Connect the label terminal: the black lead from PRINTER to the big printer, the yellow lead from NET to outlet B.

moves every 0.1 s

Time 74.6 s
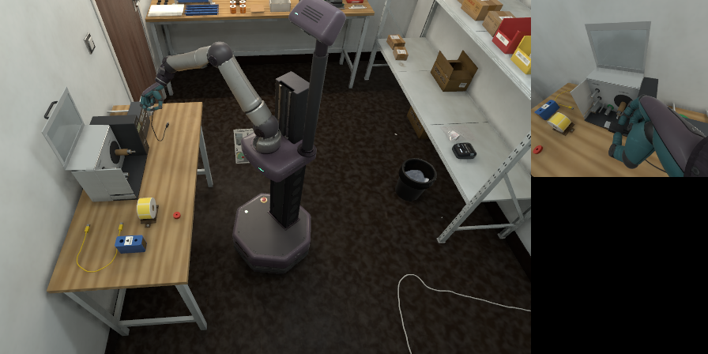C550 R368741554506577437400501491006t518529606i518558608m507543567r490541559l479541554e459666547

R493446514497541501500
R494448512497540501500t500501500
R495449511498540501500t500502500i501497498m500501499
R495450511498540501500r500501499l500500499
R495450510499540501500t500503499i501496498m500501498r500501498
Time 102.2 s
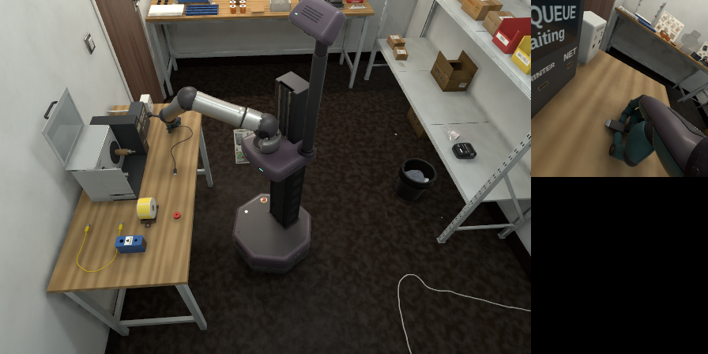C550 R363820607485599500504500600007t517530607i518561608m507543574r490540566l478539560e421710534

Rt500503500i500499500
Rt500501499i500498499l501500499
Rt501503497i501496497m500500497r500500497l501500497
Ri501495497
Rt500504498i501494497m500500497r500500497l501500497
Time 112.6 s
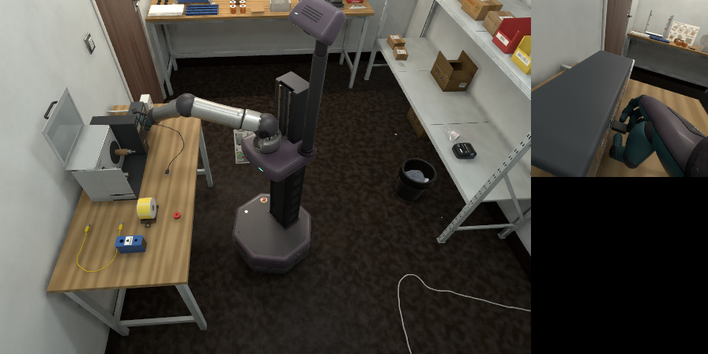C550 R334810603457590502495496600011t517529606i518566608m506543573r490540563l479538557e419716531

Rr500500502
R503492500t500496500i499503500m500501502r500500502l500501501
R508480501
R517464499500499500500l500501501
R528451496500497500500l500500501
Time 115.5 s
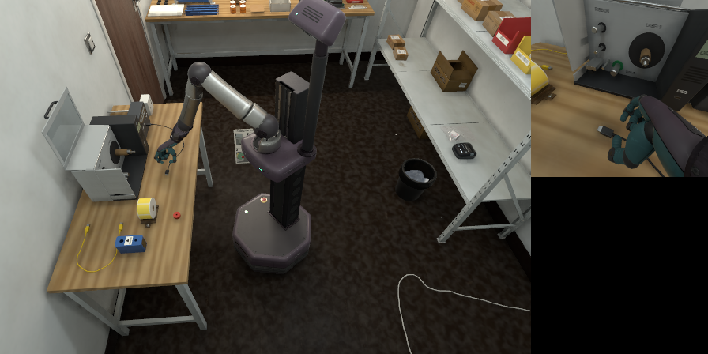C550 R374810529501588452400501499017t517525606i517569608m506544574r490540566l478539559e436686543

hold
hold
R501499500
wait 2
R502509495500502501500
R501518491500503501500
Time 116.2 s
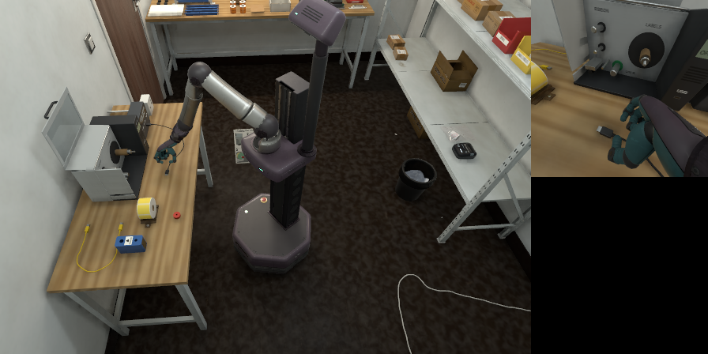C550 R374810529500588452400500499017t517525606i517569608m506544574r490540566l478539559e435686543

R501524489500504500500
R501523490
R501518493500502500500
R501514494
R501511496
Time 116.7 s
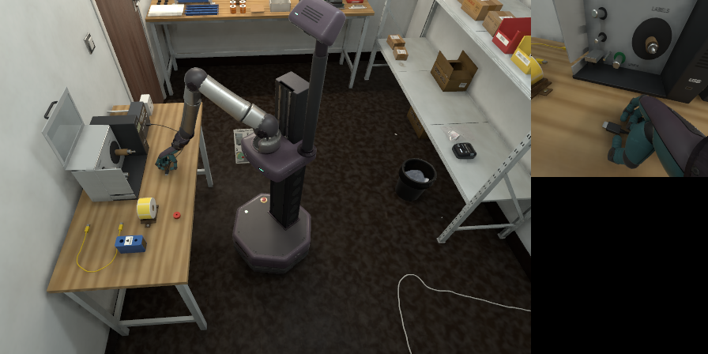C550 R374819526499588452400500503017t517525606i517569608m506544574r490540566l478539559e431693542

R501509497
R501506498
hold
hold
hold
Rt500504501i500496501
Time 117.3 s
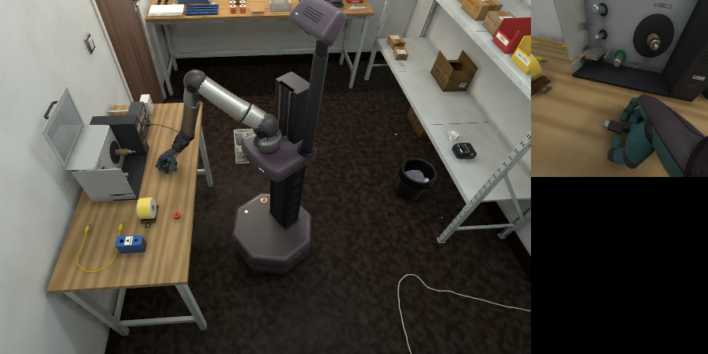C550 R374821525498588452400500503017t517525606i517568607m506544574r490540566l478539559e430694542

hold
Ri501496501
Rt500503500i501495500
Ri500495500
Rt499498500i500495500
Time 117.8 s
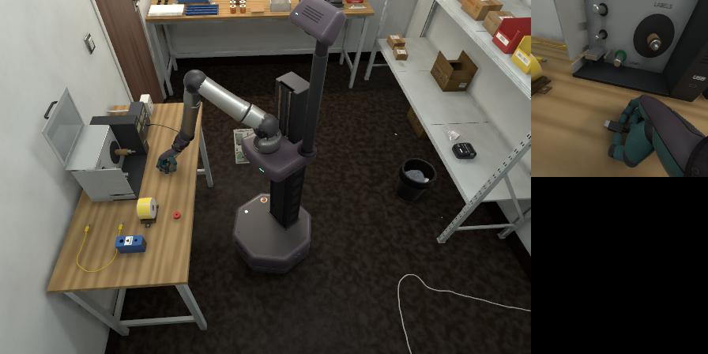C550 R374821525498588452400500503009t518529606i518562607m506544574r490540566l478539559e430694542

Ri500496500
Ri501496501
Ri500496501
Ri500496501
Rt499501500i500500499
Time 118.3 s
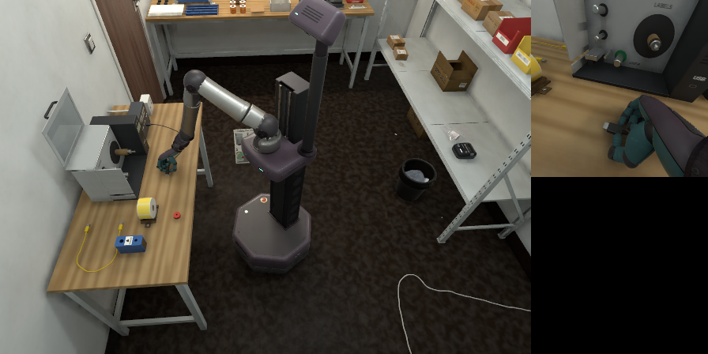C550 R374821525498588452400500503009t518527606i518557608m506544574r490540566l478539559e430694542

Rt500504499i501498498m500500498r500500498l500501498
Rt500505499m500500497r500500497l501501497
Ri500496499m500500497
Rm500500497r500500497l501501498
Rm500500497r500500497l500500498
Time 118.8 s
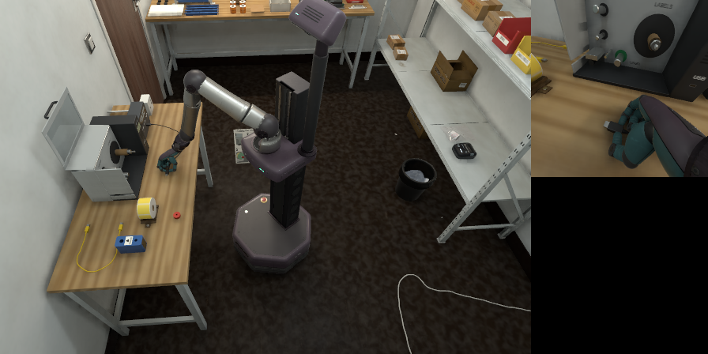C550 R374821525498588452400500503006t518530606i518558607m507544570r490540562l479540556e430694542

hold
Rm500500497r500500497l500500498
hold
Rm500500497r500501497l500501498
R502501500
R502492500m500500497l500501498
R502480501i501495498r499501499
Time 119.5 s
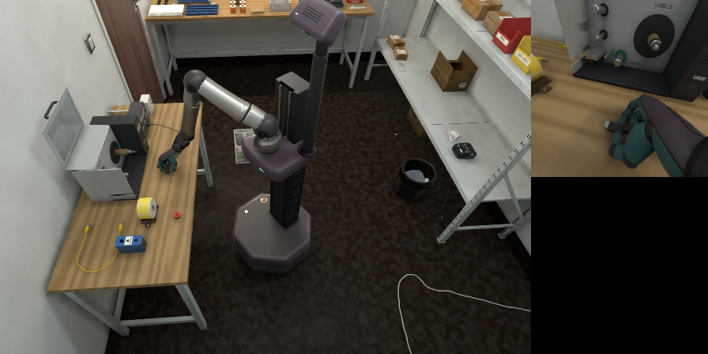C550 R374821525498588452400500503006t518530606i518558608m507544565r491541557l478541552e430694542

R501460503500503500500t499501499m500501498l500501499
R502447506500507500500t499500499i501497498m500501500
R504452514500515500500t499499499m500500502r500500502l500499502
R506466521500523500500m500499504
R507482527500529500500i500497499r500500503l501499502
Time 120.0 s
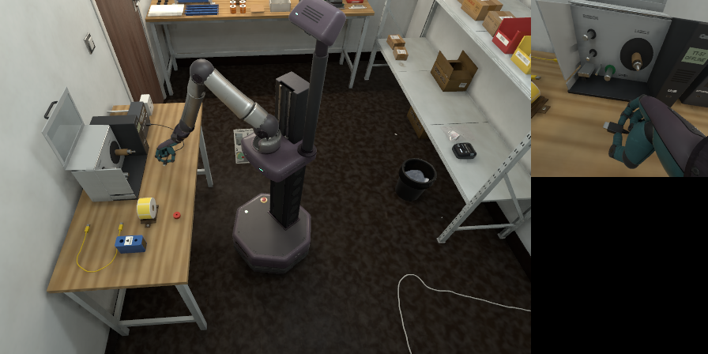C550 R374804529492588453402500517007t517529606i519558607m507544565r490542558l478541553e440680539

R507491530500532500500
R507496530500533500500
R507498530501533500500t500502500
R507499530501533500500r500500499
R507500530501533500500t500503499i501497498m500500499l500500499
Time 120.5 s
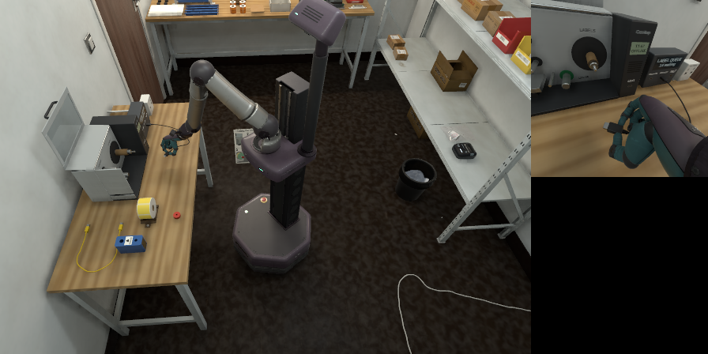C550 R376802541472588462420500560007t517529606i518558608m507544567r490542560l479540554e441676529

R507500529500534500500i501496498m500501498r500501498l500501499
R506500529500534500500r500501498l500501498
R505501529501534500500m500501498r500501498
R504502529501533500500i501495497m500500498r500501498
R503504529501533500500
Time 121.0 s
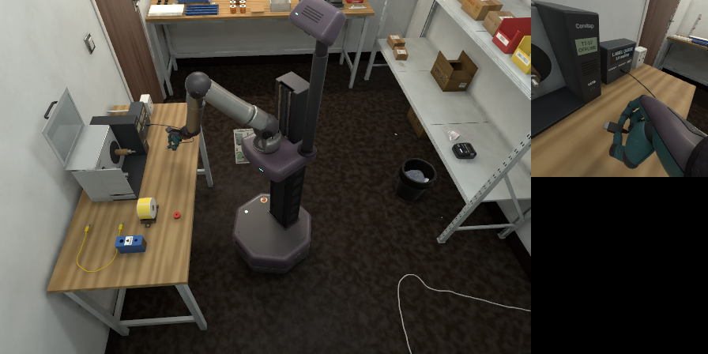C550 R378802554457588479457500590007t517530606i519558608m507545564r490543557l478541552e439679512

R500506527500532500500
R490515521500527500500
R482522514501520500500
R483521508501511500500
hold
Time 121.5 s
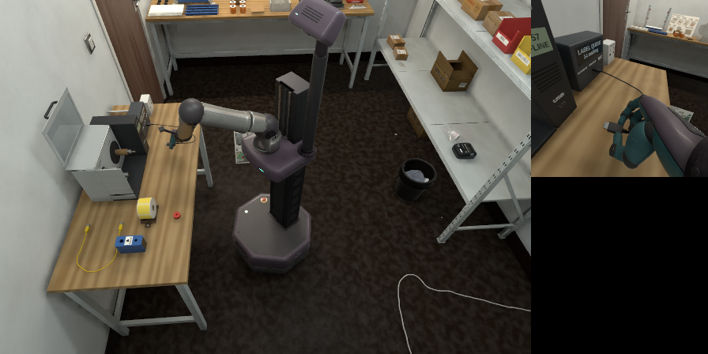C550 R374808563453588494489501599006t517530606i519558608m507545563r490543556l478541551e433696492

R497504502i500496498
Rt500500499i500497499m500500501r500499501
Rm500500502r500499502l501499502
Rm500499503r500499503
R493498501501501500500m500499503l500499502
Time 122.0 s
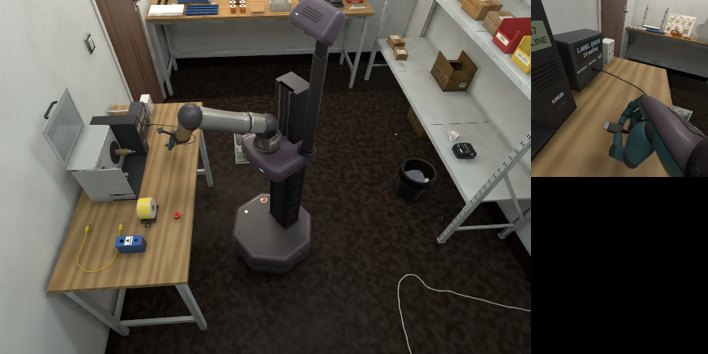C550 R372810563453588496492500600007t517529606i518558608m507544565r490542559l479541553e432698491

R479497501501503500500
R464496500502504500500
R456496499502504499500
R459496498502503499500
R468496498e496532486
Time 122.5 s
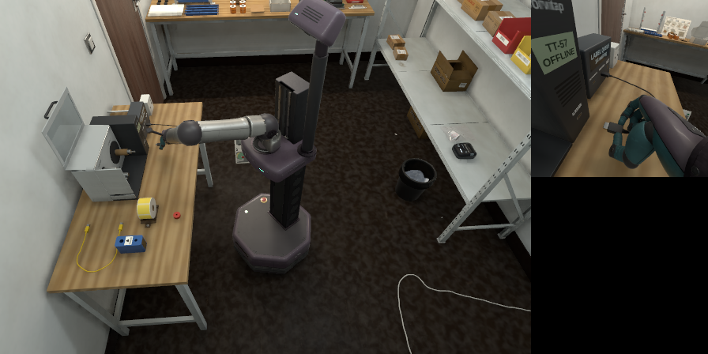C550 R359809563453588500496498600006t517529606i518558608m507544567r490542560l478540554e431712481

R476497499e496521495
R481498499e496515499
R485499500e497513499
Re499508498
hold
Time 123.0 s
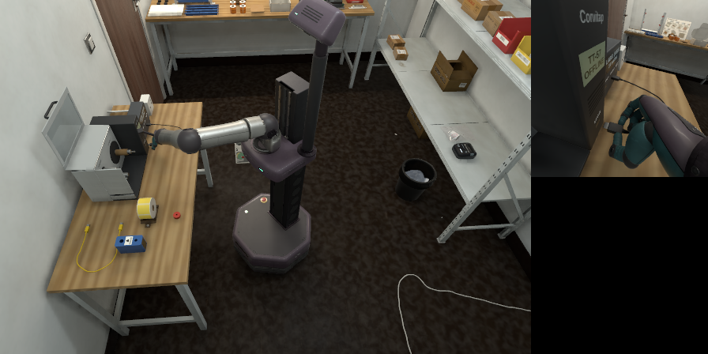C550 R351808563454589501497497600006t517529606i518558608m507544567r490542560l478540554e429718479

hold
hold
R497500500
R492500500
R489500500
R490500500
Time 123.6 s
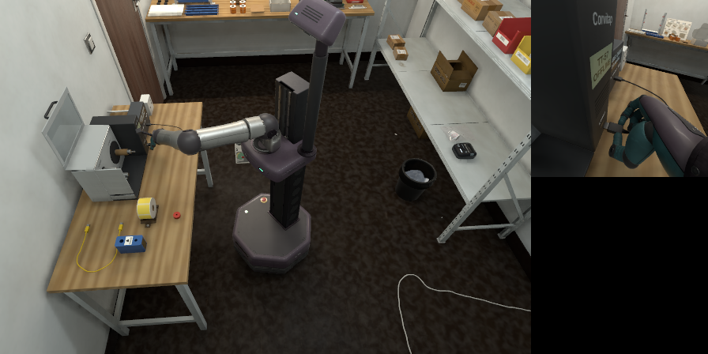C550 R348808563453589501497497600006t517529606i518558608m507544567r490542560l478540554e429720479

R494499500
hold
hold
Rt501501500i500496498
Ri501496498
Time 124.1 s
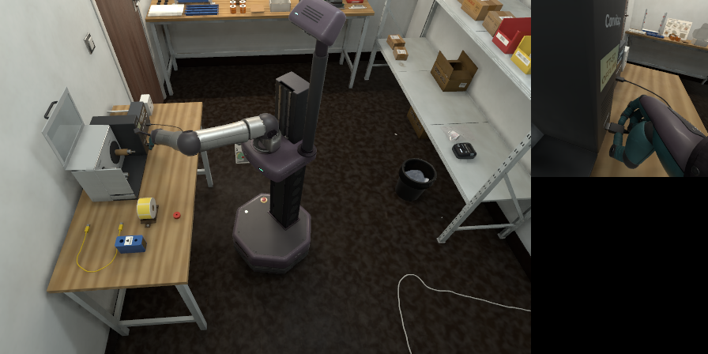C550 R347808562454589501497497600006t517529606i518558608m507544567r490542560l478540554e428721479

Rt501502500m500501499r500500499l501501499
R499499500t502507498i502491495
R497499499t502514494i503485490
R495499498t503519490i504480485m500500499r500500499l500500499
R493498498m500500498r500501498
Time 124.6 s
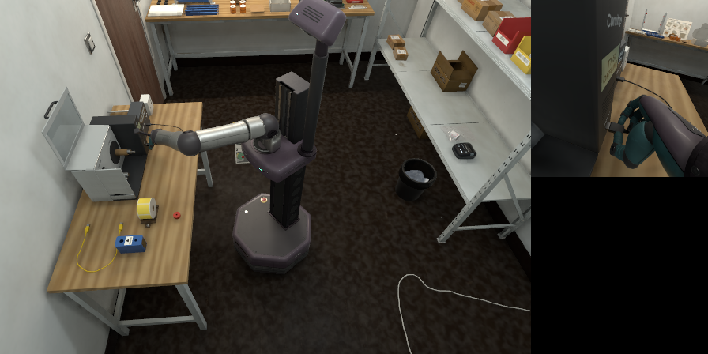C550 R347808562454589501497497600005t517531607i519559609m507544566r490542559l479541553e428722479

R493498497t504520488i505477483m500500497l500501499
Rr499501498l500501499
R495498498500500501500i505477483
hold
hold
hold
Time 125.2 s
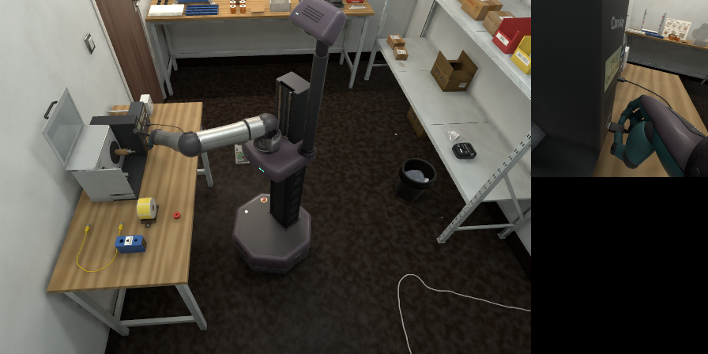C550 R346808562453588501498497600005t517532607i518559609m507544563r489543556l478542551e429723479

R493499498
R492498498
R490498497
R490498497
hold
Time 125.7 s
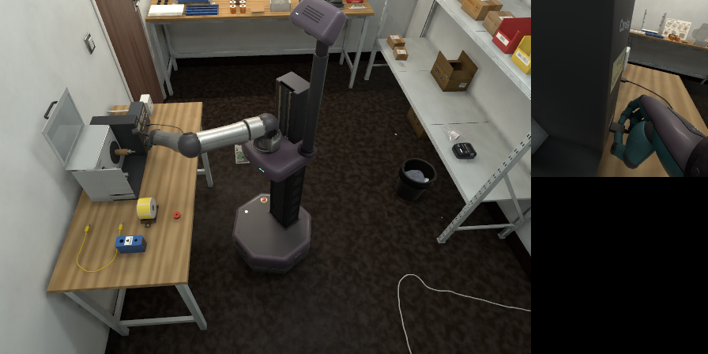C550 R345808562453588501498497600005t517532607i518559609m507544563r489543556l478542551e428724479

hold
hold
R497499499
R500499500
R502499501
R503500501
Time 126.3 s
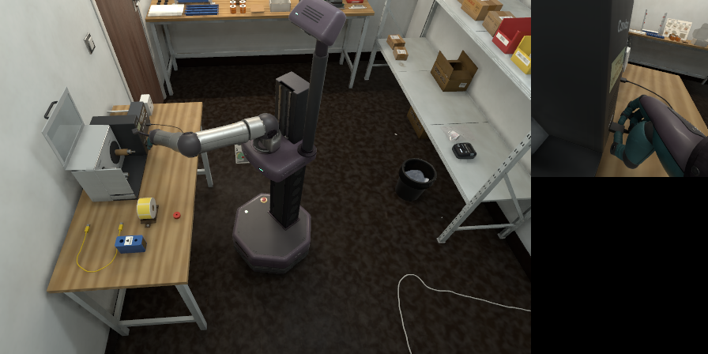C550 R345808562453588501497497600005t517532607i518559609m507544563r489543556l478542551e428723479

hold
R502500501
R500499500
R497499498
R495499497
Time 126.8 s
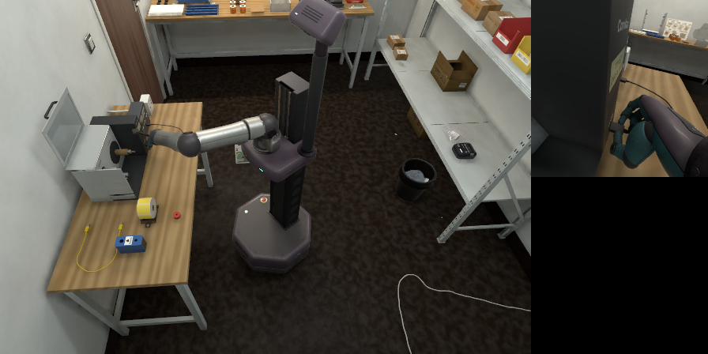C550 R345808562453588501497497600005t517532607i518559609m507544563r489543556l478542551e428723479

R494498496
R493498496
R492498496
hold
hold
hold
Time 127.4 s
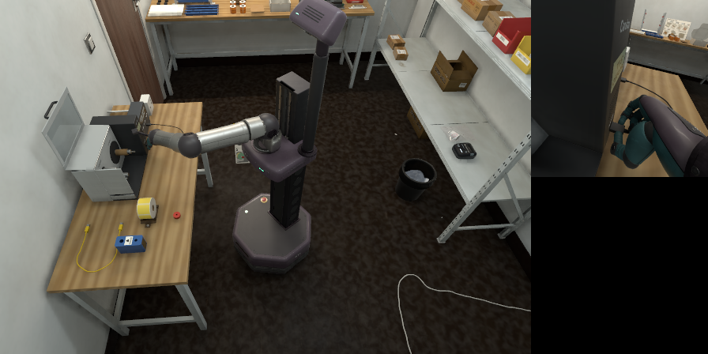C550 R345808562454589501498497600005t517532607i518559609m507544563r489543556l478542551e428724479

R497499498
R501499500
hold
R501500500
hold
hold
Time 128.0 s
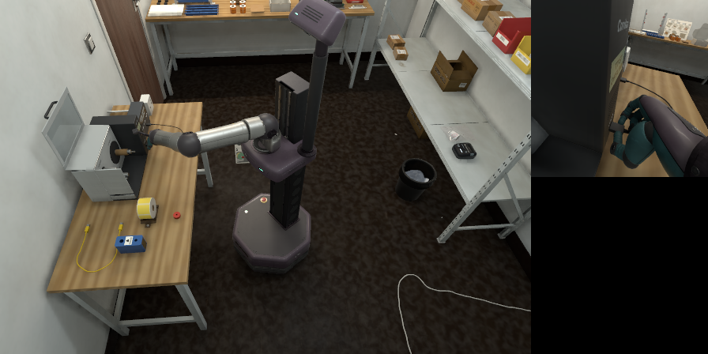C550 R345808562453588501497497600005t518532607i518559609m507544563r489543556l478542551e428723479

Rt503515493i504481488
Rt501505498i501493497
Rt500499500i500501500
Rt500496501i500503500
Rt500494501i500505499
Rt500494500i499507499m500499505r500498503l501498502
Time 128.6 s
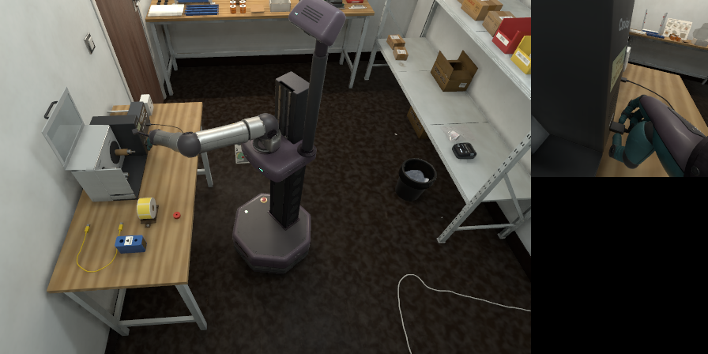C550 R345808561453588501497497600012t517527608i518563609m507544563r489543556l478542551e428723479

Rt500500499i499505499m500500506r500499503l500499502
Ri499502499m500500507r500498507l501498505
Ri500499499m500500506l500499504
Rm500500505r500500504
Rr500500502l500500502
